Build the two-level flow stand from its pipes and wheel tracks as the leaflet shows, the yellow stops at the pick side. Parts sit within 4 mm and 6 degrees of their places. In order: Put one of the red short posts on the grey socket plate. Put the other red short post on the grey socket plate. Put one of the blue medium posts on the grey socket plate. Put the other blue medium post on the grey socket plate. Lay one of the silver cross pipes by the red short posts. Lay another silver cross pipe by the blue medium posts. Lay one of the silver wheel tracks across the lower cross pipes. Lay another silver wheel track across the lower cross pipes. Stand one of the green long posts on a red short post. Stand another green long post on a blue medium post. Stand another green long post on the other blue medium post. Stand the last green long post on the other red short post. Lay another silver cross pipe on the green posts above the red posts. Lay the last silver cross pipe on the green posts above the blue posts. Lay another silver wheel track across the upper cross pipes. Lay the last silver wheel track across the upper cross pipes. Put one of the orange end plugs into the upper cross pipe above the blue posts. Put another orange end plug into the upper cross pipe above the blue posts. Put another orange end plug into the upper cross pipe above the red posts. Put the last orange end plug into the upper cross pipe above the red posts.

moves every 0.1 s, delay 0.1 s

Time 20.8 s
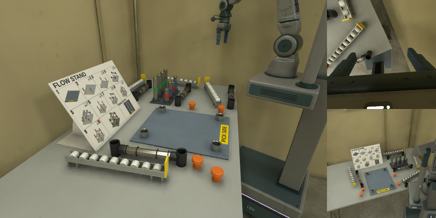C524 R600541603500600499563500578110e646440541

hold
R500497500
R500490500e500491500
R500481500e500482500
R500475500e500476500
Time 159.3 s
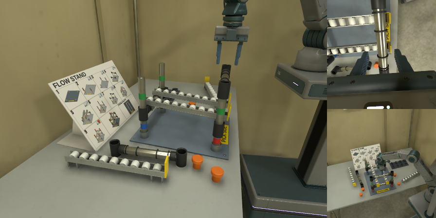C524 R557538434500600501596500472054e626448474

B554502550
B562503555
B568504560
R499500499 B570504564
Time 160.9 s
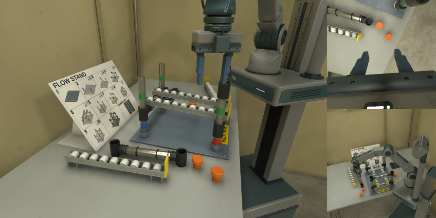C524 R530538378500600501599500511054e579448443

R500500501
hold
hold
R497503501500497500500 B500500500
R492507503500494500500
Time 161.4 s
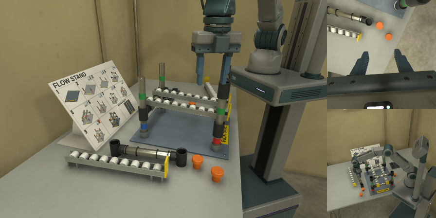C524 R530539378500600501599500513054e579448443

R484514506500488500500
R476521509500483500500
R466529512500476500500
R458536515500470500500
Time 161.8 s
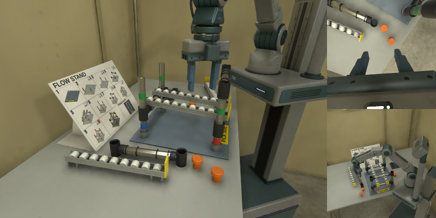C524 R521546381500600501594499535054e572452444

R453541517500466500500
R451543517500464500500
R452545517500464500500
R452546517500464501500
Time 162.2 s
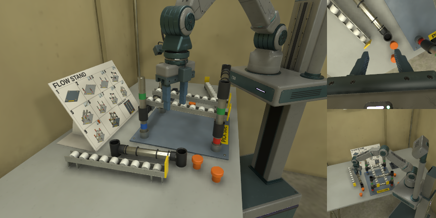C524 R502563388501600501567499574054e557466445

R455547517499467501500
R459547515499470501500
R468546512500476500500
R478541508500483500500
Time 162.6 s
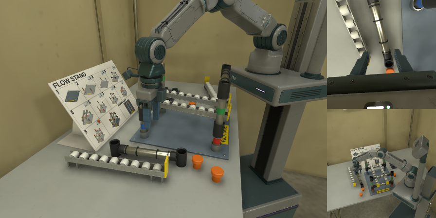C524 R486582395500600500531500595054e544484447

R488530504500490501500
R494520502
R498510500
R500504500500500500500
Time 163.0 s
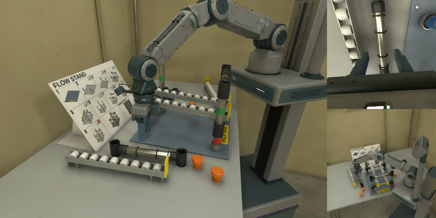C524 R483592396500600500522500597054e542492447

hold
hold
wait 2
R501505500
R501513500
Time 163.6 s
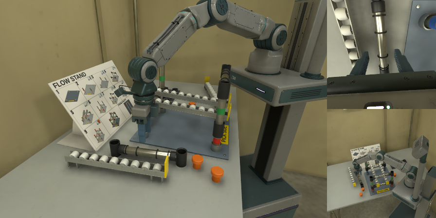C524 R483592396500600500522500597054e542493447

R501527500500500499500e494520501
R501537500
R501542500500500499500
R501538499
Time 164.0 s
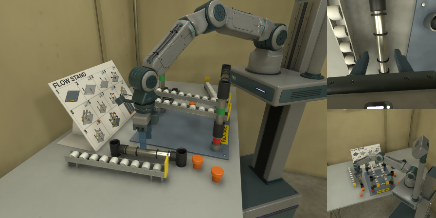C524 R483603396501600500522500597054e539502446

R501528500
R500518501
R499508500
R500503500
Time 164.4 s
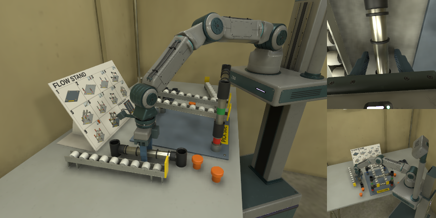C524 R483614396501600500522500597054e539509445

hold
R500499501500500500460
R500500500500500500460
R500500500500500500460
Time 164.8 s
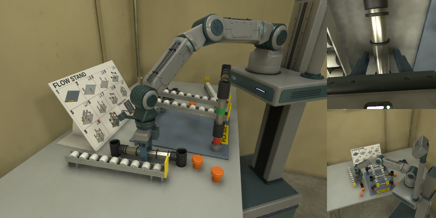C524 R483614396501600500522500597027e539509445

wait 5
R501500499
hold
hold
R500493500
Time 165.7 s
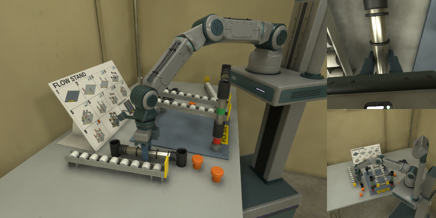C524 R484614395501600500522500597027e539509445

R500485500
R499468500
R500453501
R500439501
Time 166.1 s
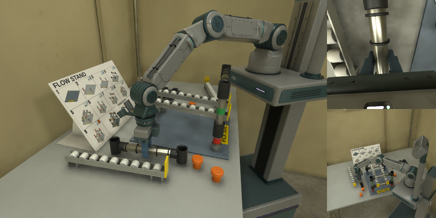C524 R483606395501600500522500598027e540500446

R501433501500499500500
R501430504500498500500
R502430508500496500500
R504431514500492500500e510456521
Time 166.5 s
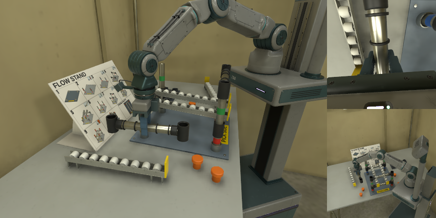C524 R484580396501600500520500598027e544482450

R506434521500488500500
R508439531500483500500
R511445540500478499500
R514455550500472499500
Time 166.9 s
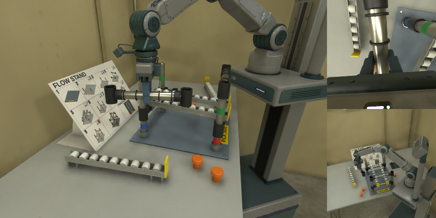C524 R486555406500600500501500600027e549464463

R516465557501468500500
R517475563501465500500
R518481565500463500500
R518485567500463500500e522473551
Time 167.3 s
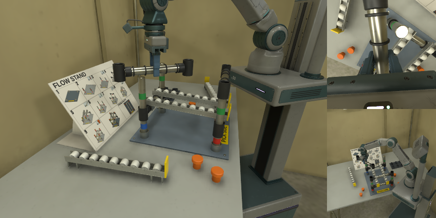C524 R493542428500600500458500591027e558448481

R518486567501463500500
R518486564501464500500
R517487559501466500500
R514489549500472500500
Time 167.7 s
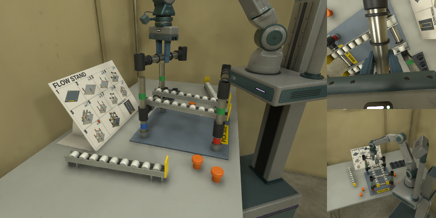C524 R500537454499600500419500558027e569439499

R511491540500477499500
R507494527501484499500
R505496517501491500500
R502498507500496500500
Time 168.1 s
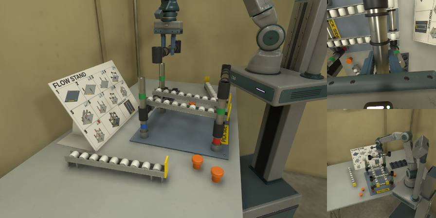C524 R504534468500600500405500533027e575436505

hold
hold
hold
hold
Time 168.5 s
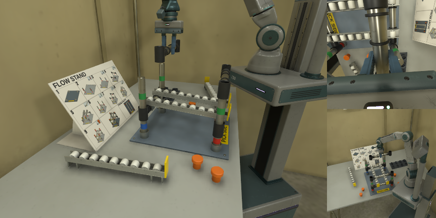C524 R505534469500600499405500531027e575436505

R494500497
R486502492
R473507483
R464512478
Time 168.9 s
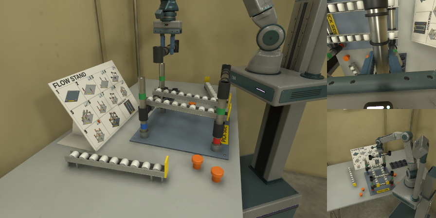C524 R501535467500600499405500531027e570440504

R464518477
R471521483
R484521490
R494519497e487512501
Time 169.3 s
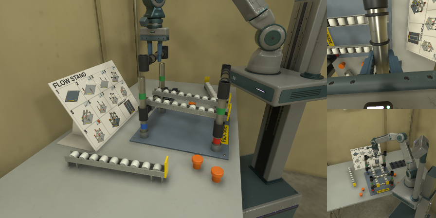C524 R488543459501600500405501531027e557449500

R500519500
R501519501
R501517500
R500512499
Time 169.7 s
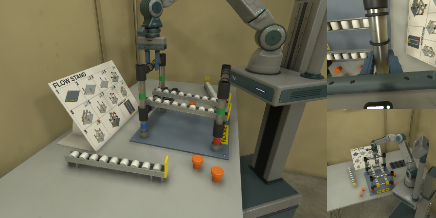C524 R487551459500600499405500531027e554453501

R500506500
hold
hold
hold
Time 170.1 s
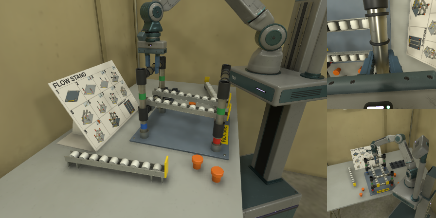C524 R487552459500600500405500531027e553453501

R501504500500500500527
hold
hold
R500500501
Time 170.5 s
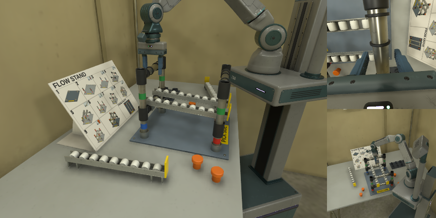C524 R488553459500600500405500531054e553453501

R500498501
R500492500
R500483500
R501468501
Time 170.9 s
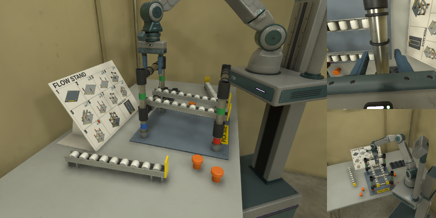C524 R488550459500600500405500531054e554452501

R503458504
R510456514500499500500
R520465527500498499496
R531480542500497499500
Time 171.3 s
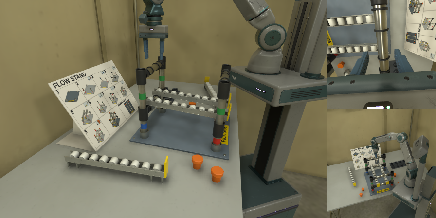C524 R491535464500600500404500529050e563444503

R538494552500496500500
R542506557500496500500
R542513557500496500500e540483519
R541519556500496499500e535487517
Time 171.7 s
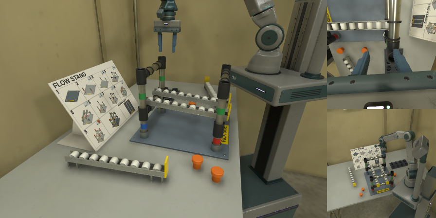C524 R507535485500600499403500524050e581435511

R541521556500496499500e532489514
R541521556501496499500e530491511
R541521555501496500500e527493510
R541521555500496500500
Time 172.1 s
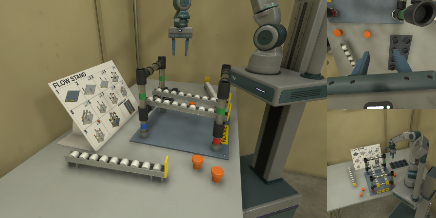C524 R524544507500600500402500519050e593431516

R541521556500497500500
R541522556501497500500
R541522555501496500500
R541521555501496499500
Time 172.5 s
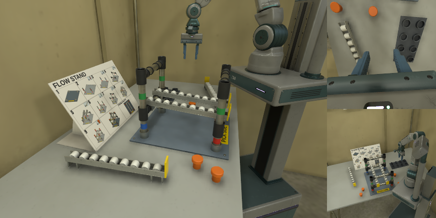C524 R541553529500600500401500514050e601430521

R541521556500496499500
R541522556500496500500
R541524555501496500500
R540526554501496500500
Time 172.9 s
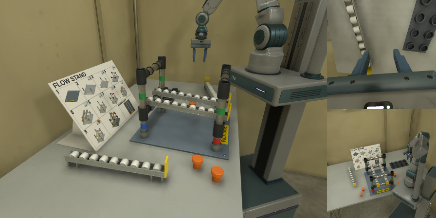C524 R557562551500600499400500508050e607433532

R539529552501497500500e515518538
R537535550501497500500e514523541
R534541545501497500500
R526545536501497499500
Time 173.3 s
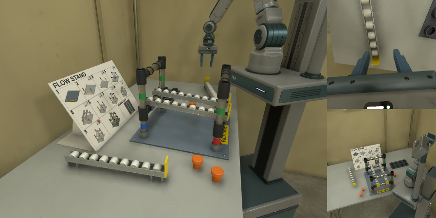C524 R572575571499600499400499503050e613442548

R518544525
R509535514
R503523505
R500510501
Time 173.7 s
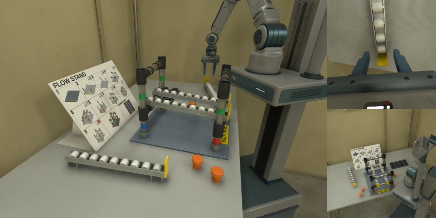C524 R577590578500600500400500502050e610451558

R499503500
R499500500500500500500
hold
hold
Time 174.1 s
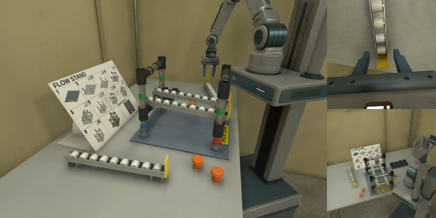C524 R577591578500600500400500502050e609452559

R500500495
R500501488
R500503474
R500506459
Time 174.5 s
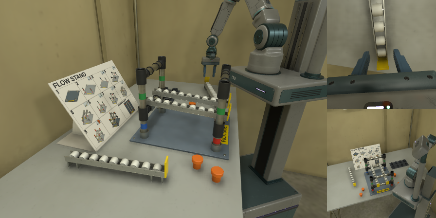C524 R577591573500600500400500502050e606451557

R500509451
R500511451
R500512454
R500515460
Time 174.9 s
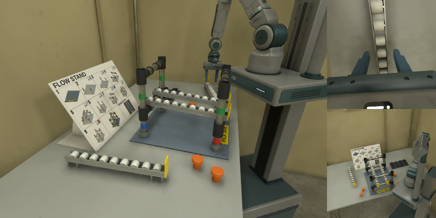C524 R577595554500600500400500502050e586449546

R499520467
R499528480
R500535492
R501534499
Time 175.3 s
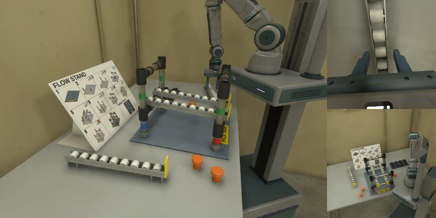C524 R577606545500600500400500502050e562460538

R500525500500499500460
R500513500500499500460
R500505500500500500466
hold
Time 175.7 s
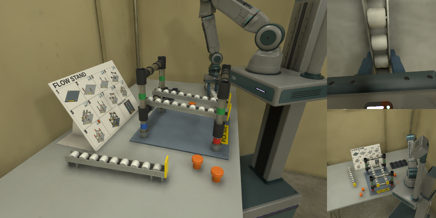C524 R577612545500600500400500502034e557467538

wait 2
R500498500
R499489500
R497473500
R495459500
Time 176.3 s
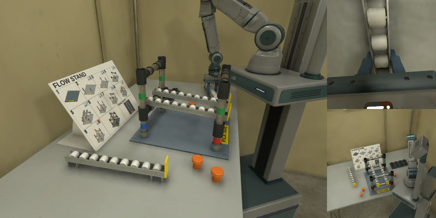C524 R577609545501600500400501502034e561462538

R493449499
R492446500500501500500
R490441499500502500500e584453498
R489436497500504500500e577458482
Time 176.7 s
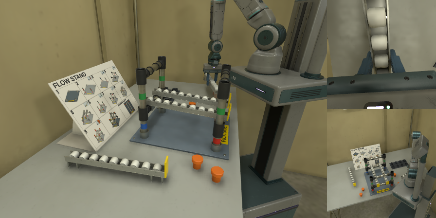C524 R574590545501600500400501503034e589442537

R485434489499507501500
R482434483500510501500
R478440475500515501500
R474449465500520501500
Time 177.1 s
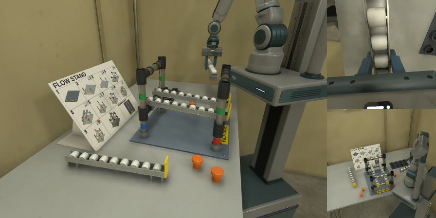C524 R568564541500600501401500514034e609428519

R471459454499525501500
R471465447499530502500
R473469442499532502500
R476470440499533502500
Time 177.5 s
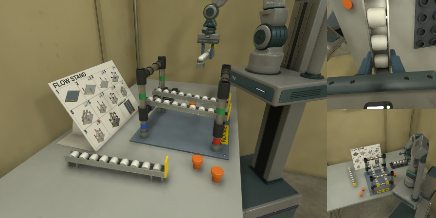C524 R557548523499600501413499549034e613423497

R479470438499533502500
R482469437498533502500
R486470436498533502500e519503458
R488470436498533502500e520506458
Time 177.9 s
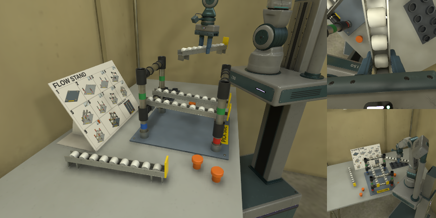C524 R549536499497600502444497583034e620423480

R490470436498533502500e520508457
R493470435498532502500e521511457
R495470436498532502500e521513456
R497471437497531502500e521517456
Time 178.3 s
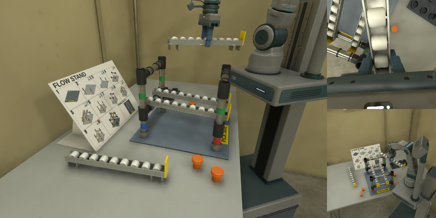C524 R546525474496600503487497599034e628428462

R498474443497527502500e518517460
R500478452498523502500
R500484464498517501500
R501489476498511501500
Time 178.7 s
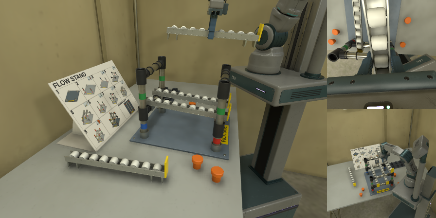C524 R545515453494600503523499597034e634434448

R500493487499506500500
hold
hold
R500499500
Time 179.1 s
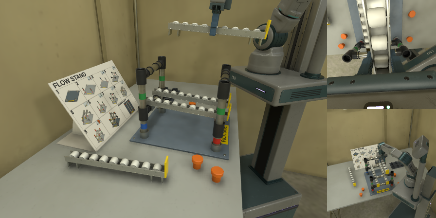C524 R545513448494600502531500595034e635435446

hold
R499499501
R495502504
R489507509
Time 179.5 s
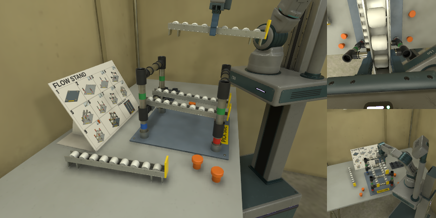C524 R545513448494600502530500595034e634435446

R478516517
R469525524499501500500e460496503
R465536527e451500499
R467543526500501500500
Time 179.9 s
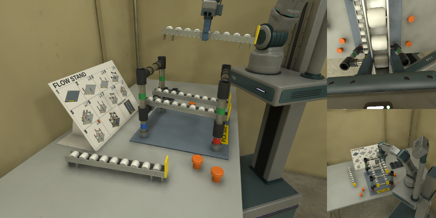C524 R536521455494600502531500595034e619434447

R477543518
R487537510
R496529504
R500522501
